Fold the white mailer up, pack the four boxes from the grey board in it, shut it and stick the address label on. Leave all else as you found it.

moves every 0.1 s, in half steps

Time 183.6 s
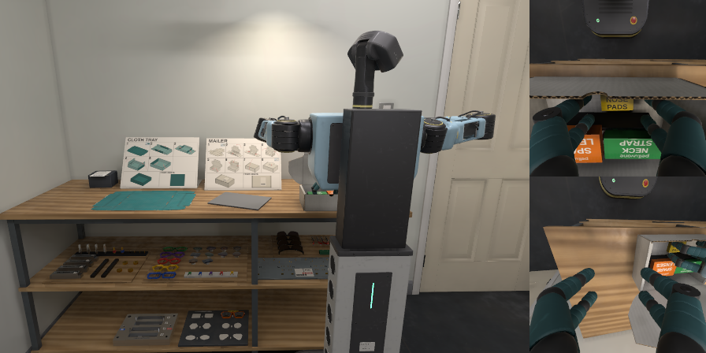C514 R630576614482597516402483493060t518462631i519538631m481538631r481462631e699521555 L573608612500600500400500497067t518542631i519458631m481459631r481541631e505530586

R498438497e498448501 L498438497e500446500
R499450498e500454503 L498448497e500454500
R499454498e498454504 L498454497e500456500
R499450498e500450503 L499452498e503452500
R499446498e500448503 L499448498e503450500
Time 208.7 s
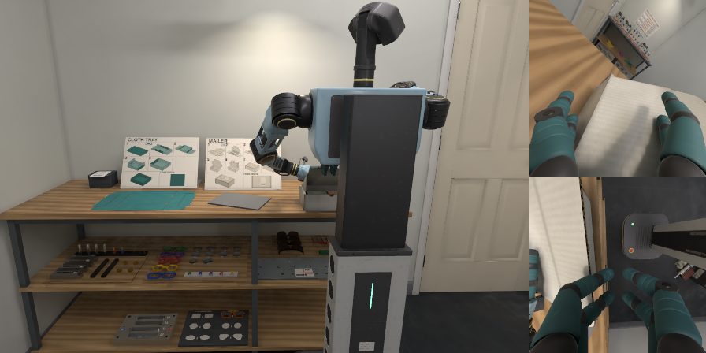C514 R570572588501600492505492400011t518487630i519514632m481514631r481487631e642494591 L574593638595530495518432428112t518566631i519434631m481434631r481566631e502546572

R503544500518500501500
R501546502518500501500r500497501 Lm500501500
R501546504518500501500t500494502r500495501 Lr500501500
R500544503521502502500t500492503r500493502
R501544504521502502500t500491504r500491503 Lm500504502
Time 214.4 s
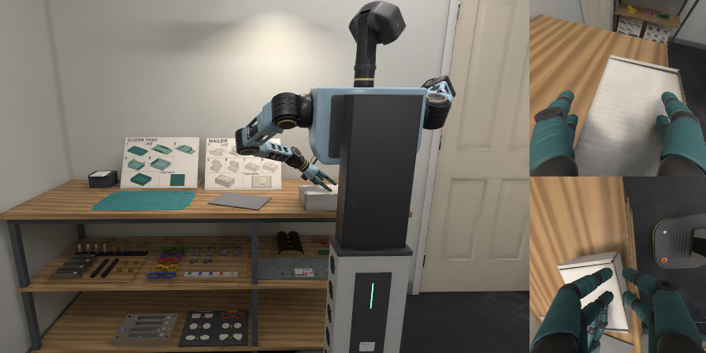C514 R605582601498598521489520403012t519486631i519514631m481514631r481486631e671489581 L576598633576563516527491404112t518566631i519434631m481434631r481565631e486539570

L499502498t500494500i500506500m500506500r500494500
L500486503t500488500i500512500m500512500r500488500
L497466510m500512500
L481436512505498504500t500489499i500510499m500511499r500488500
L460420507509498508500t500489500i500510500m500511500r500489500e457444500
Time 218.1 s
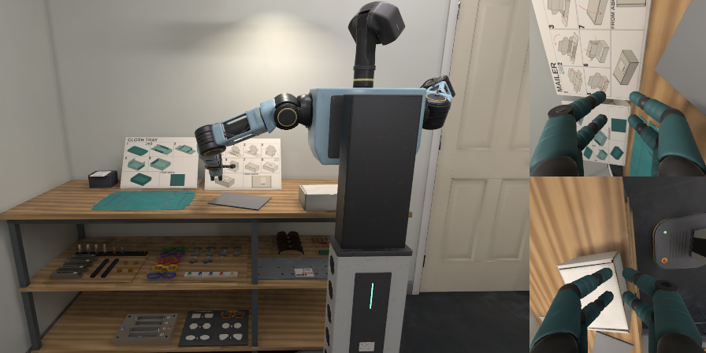C514 R605582601498598521489521403012t519486631i519514631m481514631r481486631e671489581 L443587650491540591503591460030t518523631i519477631m481477631r481523631e457532531

R506498498
hold
R503500498
L502498496
hold
hold
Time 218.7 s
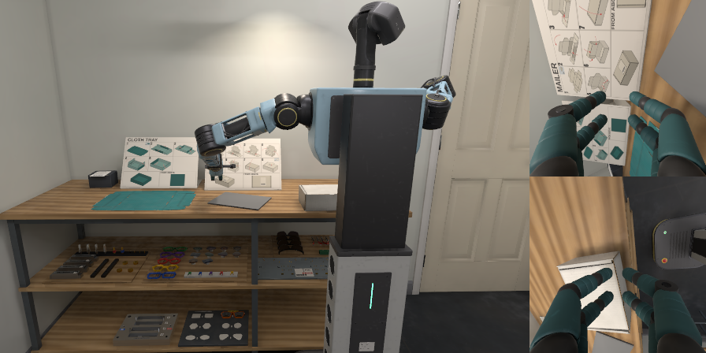C514 R605582601498598521489521403012t519486631i519514631m481514631r481486631e672489581 L444587650491540591503591460030t518523631i519477631m481477631r481523631e457532530

B500501500
B501505500
B502510500
B502516500
B503522500
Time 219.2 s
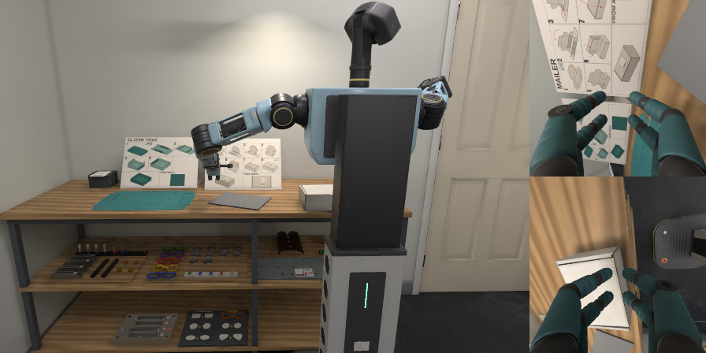C514 R600582601498598521489520403012t519486631i519514631m481514631r481486631e668489582 L439587650491540591503591460030t518523631i519477631m481477631r481523631e453532531

L498500497 B504527500
B505532500
B506537500
B507541499
L499500498 B507545499
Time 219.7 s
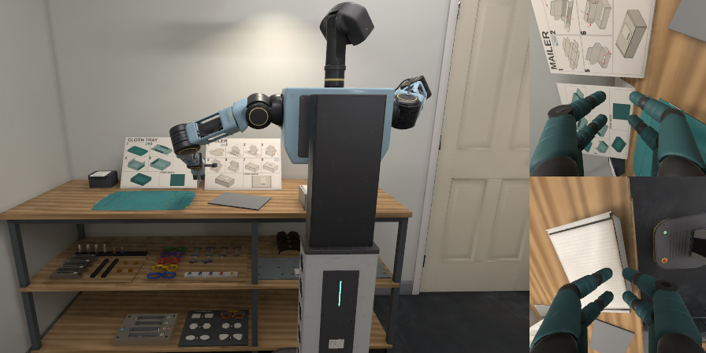C514 R581582604498598521489520403012t519486631i519514631m481514631r481486631e649489584 L420587653491540591503591460030t518523631i519477631m481477631r481523631e435532533

B507549500
B508552500
B509555500
B509558500
B509561500
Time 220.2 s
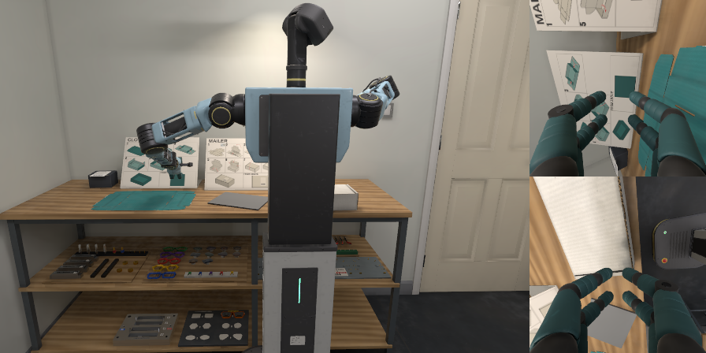C514 R550582607498598521489520403012t519486631i519514631m481514631r481486631e620489587 L389587656491540591503591460030t518523631i519477631m481477631r481523631e405532536

B510563499
B510564499
B510564500
B510565500
B510565499
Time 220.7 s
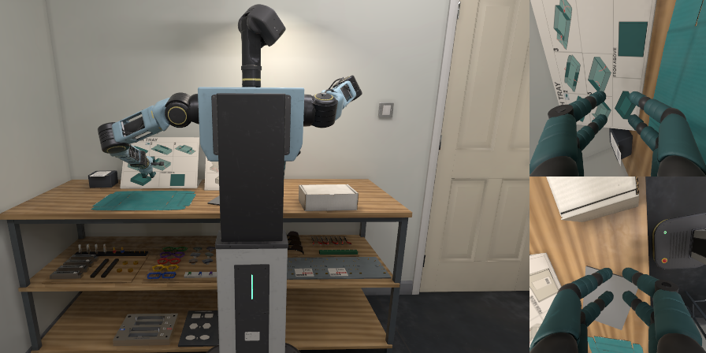C514 R518582611498598521488521403012t519486631i519514631m481514631r481486631e585489591 L358587660491540591503591460030t518523631i519477631m481477631r481523631e370532541

B510564499
B509563500
B509562500
B509560500
B509557500
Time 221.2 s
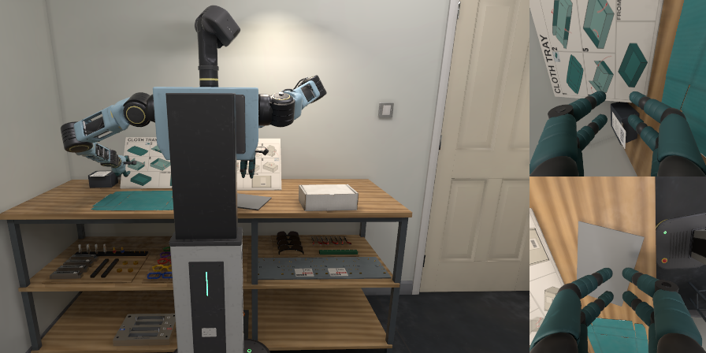C514 R481582615499598521488521403012t519486631i519514631m481514631r481486631e551489594 L320587665492540591503591460030t518523631i519477631m481477631r481523631e336532545

B509554499
B508551499
B507548500
B507544500
B506539500
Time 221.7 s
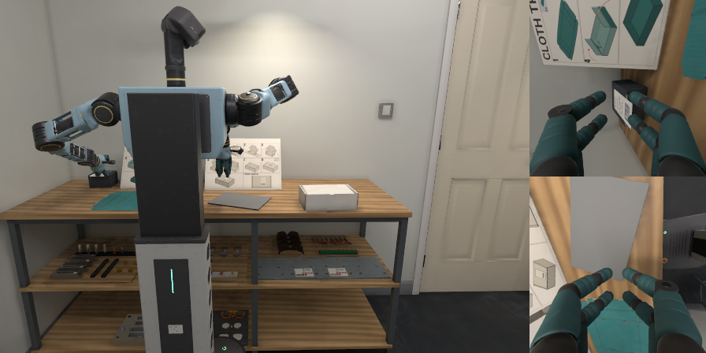C514 R454582618499598521488521403012t519486631i519514631m481514631r481486631e524489598 L294587668492540591503591460030t518523631i519477631m481477631r481523631e308532548

B505534500
B505529500
B504525499
B503520500
B502514500
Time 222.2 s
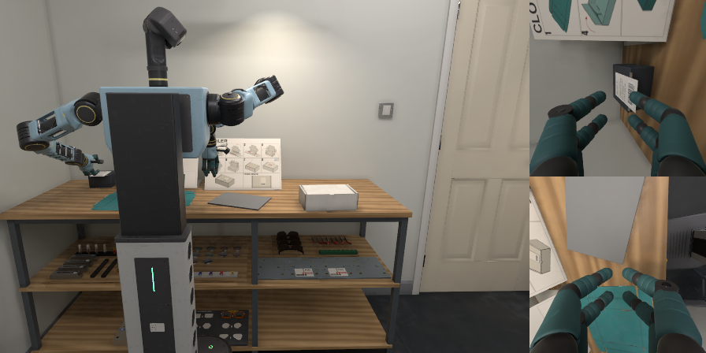C514 R441582620499598521488521403012t519486631i519514631m481514631r481486631e508489599 L280587670492540591503591460030t518523631i519477631m481477631r481523631e293532550

B501508500
hold
hold
hold
hold
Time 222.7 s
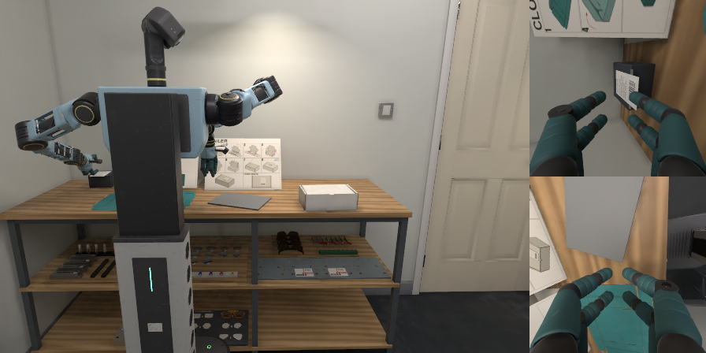C514 R440582620498598521488521403012t519486631i519514631m481514631r481486631e506489599 L279587670492540591503591460030t518523631i519477631m481477631r481523631e291532550

hold
L498536487
L498564477499498498500
L498560477
L499530486
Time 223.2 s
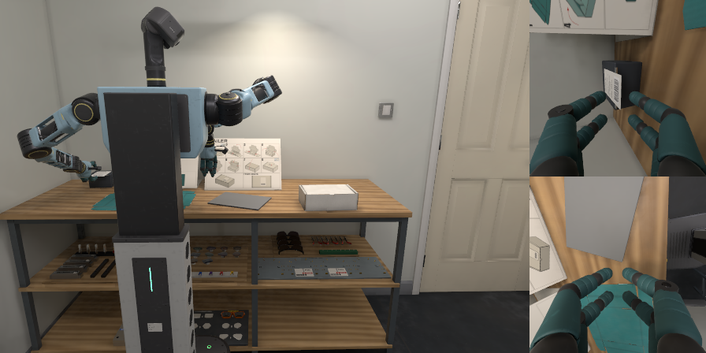C514 R440582620499598521488521403012t519486631i519514631m481514631r481486631e506489600 L278596667491541591504591459030t518523631i519477631m481477631r481523631e294539549

L501508494
hold
L502498499
L501502502
L498520527
L496536551
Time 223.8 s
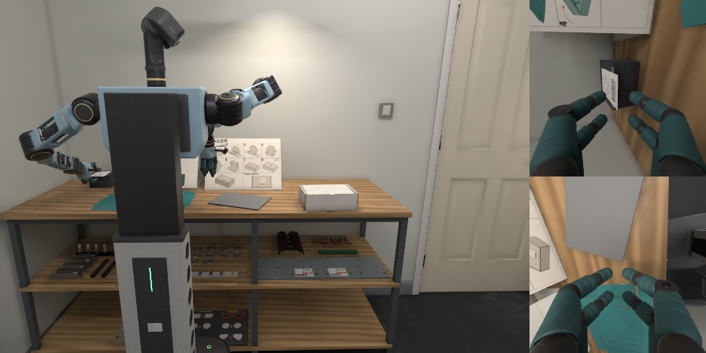C514 R440582620499598521488521403012t519486631i519514631m481514631r481486631e506489600 L278598668491541591504591459030t518523631i519477631m481477631r481523631e296541551

L497532560
L500518553
L500504543
L500498537
L501496524
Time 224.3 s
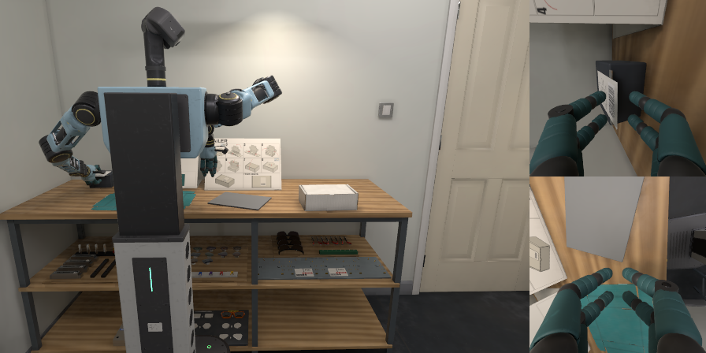C514 R440582620499598521488521403012t519486631i519514631m481514631r481486631e506489600 L277603680492541591504591459030t518523631i519477631m481477631r481523631e303545565

hold
hold
hold
hold
Rt500505500i500495500m500496500r500505500 Lt500495500i500505500m500505500r500494500
hold
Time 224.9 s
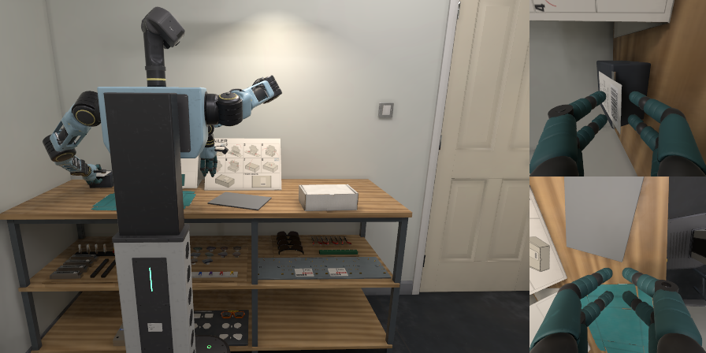C514 R440582620499598521488521403011t519486631i519513631m481514631r481487631e506489600 L277602682491541591504591459028t518522631i519477631m481478631r481522631e304545567

Rt500505500i500495500m500496500 Lt500495500i500505500m500505500
Rt500505500i500495500m500495500r500505500 Lt500495500i500505500m500505500r500494500
Rt500505500i500495500r500505500 Lt500495500i500505500m500505500r500494500
Rt500505500m500496500 Lt500495500i500505500m500505500r500494500
Rt500501500i500498500r500502500 Lt500495500i500505500m500505500r500494500
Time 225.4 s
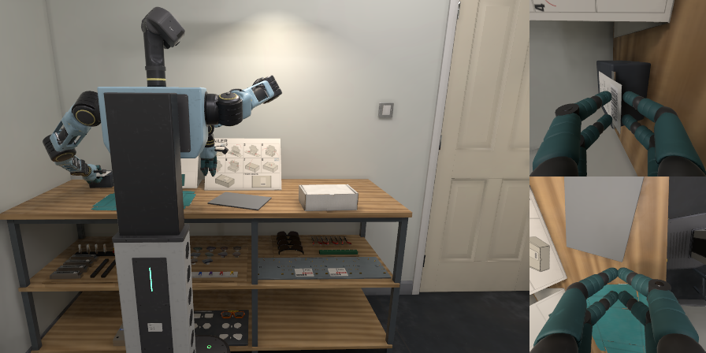C514 R440582620499598521488521403000t519493631i519507632m481508631r481493631e506489600 L277602682491541591504591459014t518514631i519484631m481485631r481514631e304545567

Rt500504498i500493497m500494498r500505498 Lt500495500i500505500m500505500r500494500
Rt500504498i500492497r500506498 Lt500495500i500505500m500505500r500494500
Lt500495500i500505500m500505500r500494500
Lt500495500i500505500m500505500
Li500505500m500501500
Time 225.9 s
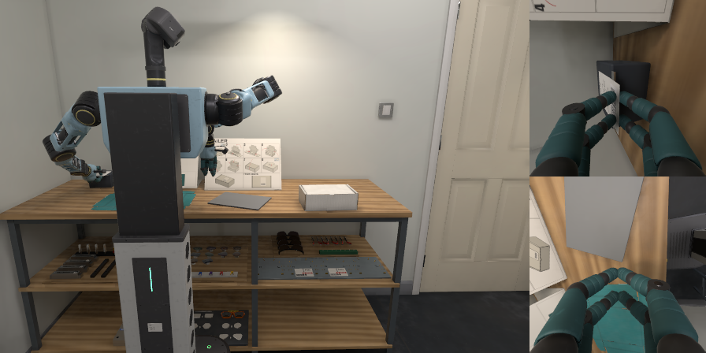C514 R440582620499598521488521403000t519494631i519506632m481507631r481494631e506489600 L277602682491541591504591459000t518507631i519491632m481491632r481507632e304545567

Ri500494497 Lt500497499i500505498m500505498r500495498
Lt500495497i500509495m500510495r500489495
Lt500492495i500513493m500514493r500485492
Rr500504498
Rt500503499
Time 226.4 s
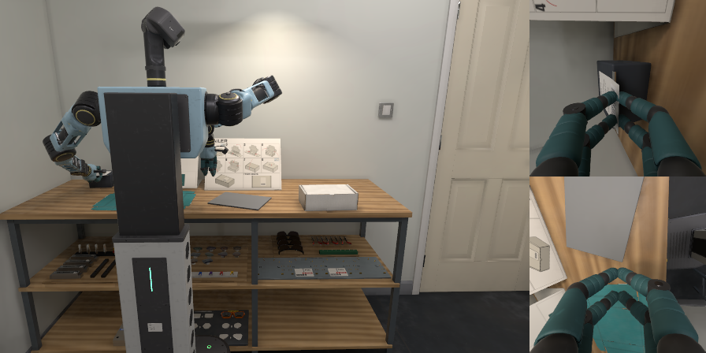C514 R440582620499598521488521403000t519494631i519506631m481507631r481494631e506489600 L277602682491541591504591459000t518505630i519492631m481492631r481505631e304545567

Ri500495498m500496498 Lt500494497r500487493
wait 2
Rt500503498r500504498
hold
Rt500502498
hold
Ri500496497
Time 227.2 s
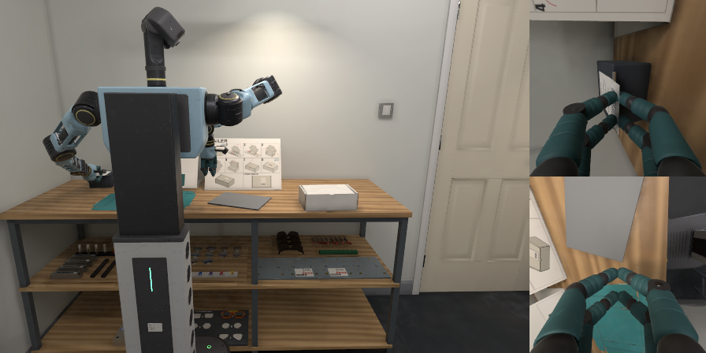C514 R440582620499598521488521403000t519493630i519506631m481507631r481494631e506489600 L277602682491541591504591459000t518505630i519492631m481492631r481505631e304545568

hold
Ri500496498
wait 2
Ri500496498
Rm500497498 Le510512500
Rt500502499r500503498
L501490494
L503480490
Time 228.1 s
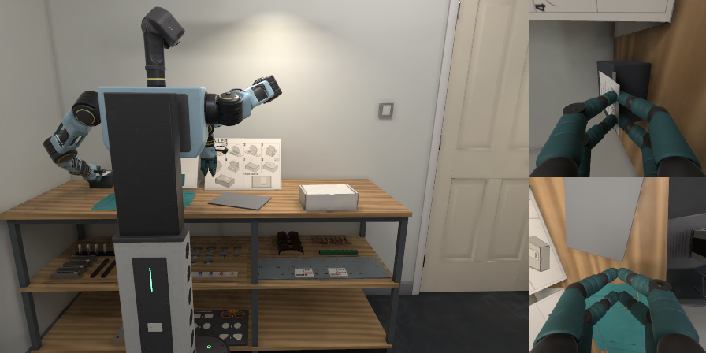C514 R440582620499598521488520403000t519493630i519506630m481507630r481494631e506489600 L276602682491541591504591459000t518505630i519492631m481492631r481505631e305546567

L502460483501500502500
L506442471
R507498500 L511418454
R514498509497498500500e515512494 L522410443
R519498518496496501500e523520490 L550424440
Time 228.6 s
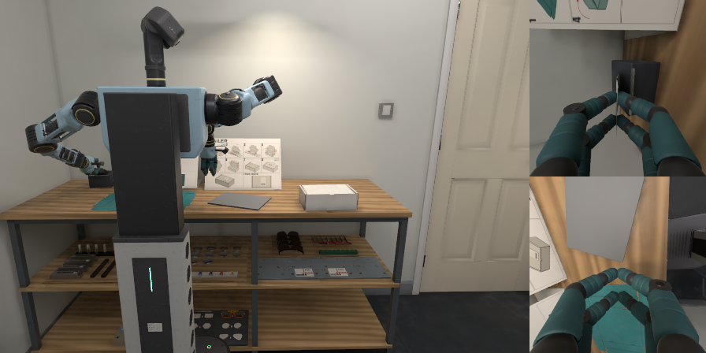C514 R440582620499598520488520403000t519493630i519506630m481507630r481494630e507490599 L278589676490540591503592460000t518505630i519493631m481492631r481504630e293533557

R521498522496496501500e524520489 L582446446499502498500
R523498520497496500500e518514491 L608470454
R522500519497496500500i500497499 L620484460499502498500
R522498519497496500500 L625492464497502500500e497488500
R519498518497496500500 L626496465e502498509
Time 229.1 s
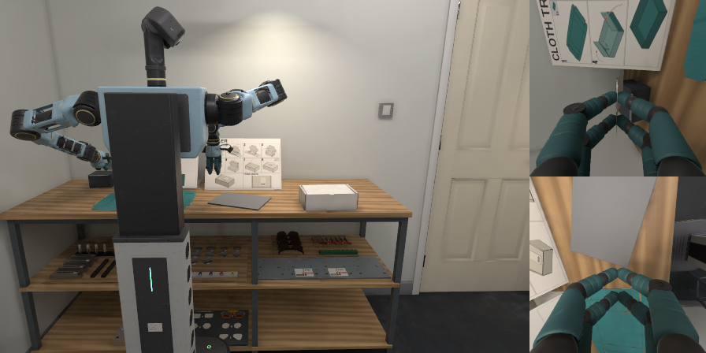C514 R444581625498598517491517402000t519493630i519506631m481507630r481494630e512493597 L297582667491541591504591459000t518505630i519493631m481492631r481504630e288522551

R520498520496496498500i500497498 L626496468
R522498519 L626496468499502498500i500512494r500489495
R522498519497498500500 L626496468
R520498517497496500500 L626496468
R519498518496496501500 L626498468498502501500
